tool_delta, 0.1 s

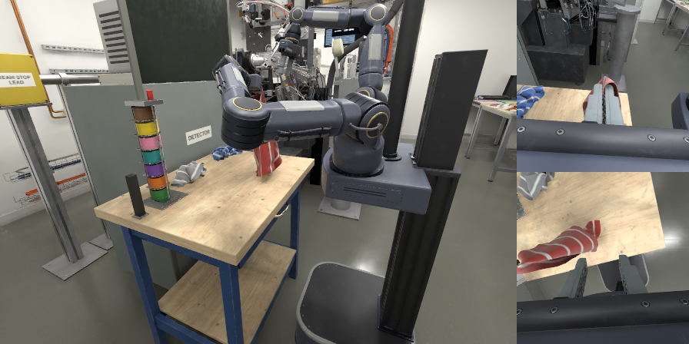R 118 -17 1171, -25 97 -8, 63 22 75, 41. L -4 49 983, 41 31 85, 90 0 -44, 2. Base. Camera 1247, -1 37 93, 100 3 0

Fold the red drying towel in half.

R501509511505502486500 L507502493500496500498
